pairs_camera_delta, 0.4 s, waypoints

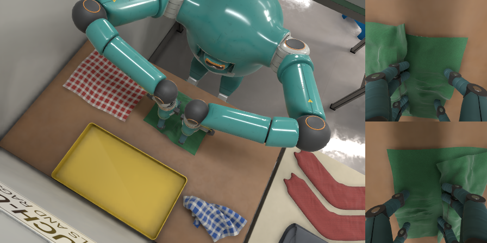R -54 -17 902, -2 30 95, 50 -83 27, 65, tips 0 -43 145, 12 39 147, -12 39 146. L 22 36 890, -8 27 96, -50 82 -28, 69, tips 0 45 146, 12 -42 147, -12 -41 147. Base. Camera 1669, 7 -32 -95

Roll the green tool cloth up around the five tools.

R: position x=+1 y=-3 z=+3 rotation rx=+0.3 ry=+0.1 rz=+0.0 grip=+14 thumb thumb_x=+0 thumb_y=-9 thumb_z=+0 index index_x=+0 index_y=+4 index_z=+0 middle middle_x=+0 middle_y=+7 middle_z=+0 | L: position x=+2 y=-3 z=+3 rotation rx=+0.5 ry=+0.4 rz=-0.1 grip=+15 thumb thumb_x=+0 thumb_y=+10 thumb_z=+0 index index_x=+0 index_y=-6 index_z=+0 middle middle_x=+0 middle_y=-6 middle_z=+0 | base forward=+0 left=+0 turn_left=+0.0
